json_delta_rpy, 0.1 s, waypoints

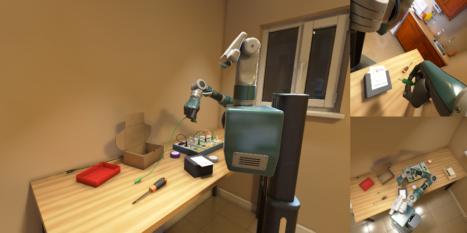R 275 -249 273, 8 0 -100, 6 100 1, 0, tips 18 35 106, 19 56 107, 7 45 63, -10 43 56, -22 41 51. Base. Camera 124 665 453, 26 -95 -16, -96 -27 2

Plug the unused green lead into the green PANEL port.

{"arm": {"position": {"x": 5.4, "y": -79.6, "z": -11.8}, "rotation": {"roll": -1.1, "pitch": -10.8, "yaw": 4.0}, "thumb": {"thumb_x": 2.2, "thumb_y": 16.7, "thumb_z": -9.9}, "index": {"index_x": 3.4, "index_y": -15.2, "index_z": -9.8}, "middle": {"middle_x": 0.0, "middle_y": -0.9, "middle_z": 0.9}, "ring": {"ring_x": -0.1, "ring_y": 0.3, "ring_z": -0.2}, "little": {"little_x": 0.6, "little_y": -0.8, "little_z": 0.3}}, "base": {"forward": 0.2, "left": 0.7, "turn_left": 0.0}}
